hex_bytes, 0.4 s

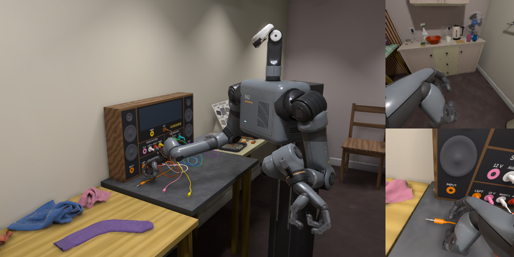R -247 668 1555, -25 89 -38, -67 12 73, 10, tips 18 28 107, 26 65 109, 6 44 75, -13 40 67. L 310 490 756, -35 84 -42, -88 -13 46, 11, tips 18 -27 108, 26 -65 109, 6 -44 75, -13 -40 67. Base. Camera 702, 0 25 97, 100 1 0

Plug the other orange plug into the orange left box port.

7E38A38858087FB7E8E54800800800800800800800800800800800800800800800800800800E43800800800800800800800800800800800800800800800
